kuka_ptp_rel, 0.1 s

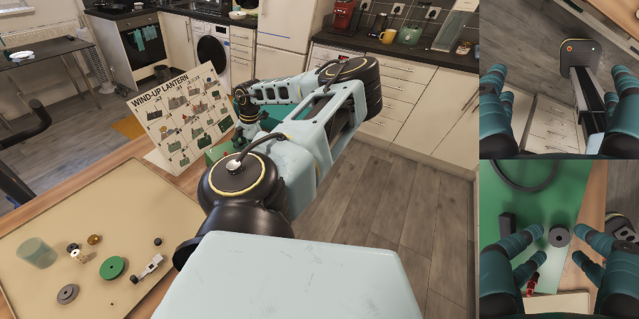R joints 76 131 -104 92 -81 66 -4, 103 -669 98, 0 0 -100, -79 62 0, 33, tips 19 -24 131, 19 24 131, -19 24 131, -19 -24 131. L joints 125 68 -94 129 -61 104 -26, 328 226 345, 0 0 -100, 0 -100 0, 112, tips 19 66 131, 19 -66 131, -19 -66 131, -19 66 131. Torso joints 800. Base. Head -83 44. Camera 61 -83 624, 9 -71 -69, -99 -12 0

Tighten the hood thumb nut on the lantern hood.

R: PTP_REL {A1 0.07, A2 0.19, A3 0.16, A4 0.21, A5 -0.59, A6 0.33, A7 -12.33}
R: GRIP(32.4)
